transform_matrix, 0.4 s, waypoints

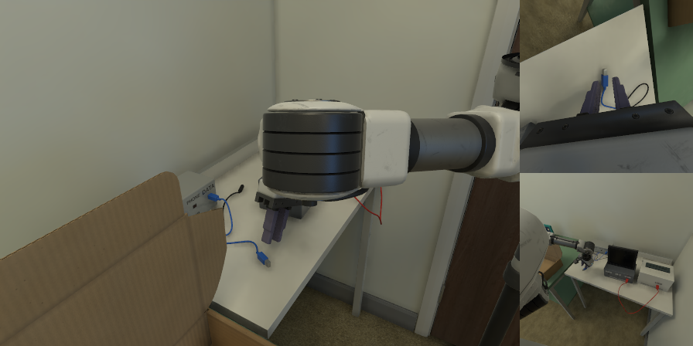R 632 -17 65, 15 37 -92, 39 83 39, 23. Base. Camera 456 534 520, 30 -83 -46, -95 -31 -4
matrix: -0.910 0.387 0.146 0.632 0.414 0.834 0.365 -0.017 0.019 0.393 -0.919 0.065; gripper: 0.023
base: 0.000 0.000 0.000

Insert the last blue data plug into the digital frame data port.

matrix: -0.779 0.575 0.250 0.653 0.627 0.703 0.337 0.017 0.018 0.419 -0.908 0.055
